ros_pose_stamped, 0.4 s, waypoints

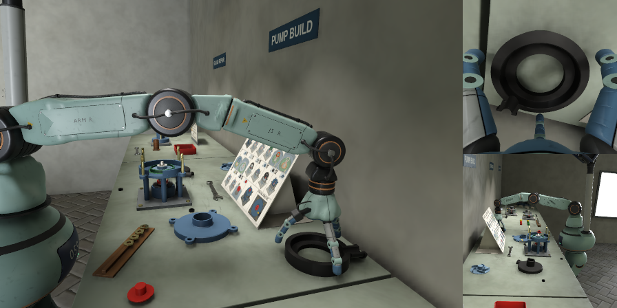R 678 -183 879, 1 1 -100, 10 99 1, 142, tips 0 -95 139, 82 47 139, -82 47 139. Base. Camera 295 -745 1258, 27 94 -22, 96 -27 1
pose: {position: {x: 0.6784, y: -0.1825, z: 0.8789}, orientation: {x: 0.051, y: 0.999, z: 0.005, w: 0.005}}
gripper: {position: 0.1421}
thumb: {thumb_x: 0.0000, thumb_y: -0.0945, thumb_z: 0.1391}
index: {index_x: 0.0820, index_y: 0.0474, index_z: 0.1386}
middle: {middle_x: -0.0818, middle_y: 0.0471, middle_z: 0.1393}
base: {forward: 0.0000, left: 0.0000, turn_left: 0.000}

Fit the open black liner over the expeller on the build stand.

pose: {position: {x: 0.6783, y: -0.1825, z: 0.8789}, orientation: {x: 0.059, y: 0.998, z: 0.005, w: 0.004}}
gripper: {position: 0.1365}
thumb: {thumb_x: 0.0000, thumb_y: -0.0787, thumb_z: 0.1469}
index: {index_x: 0.0668, index_y: 0.0385, index_z: 0.1463}
middle: {middle_x: -0.0690, middle_y: 0.0403, middle_z: 0.1457}
base: {forward: 0.0000, left: -0.0002, turn_left: 0.000}
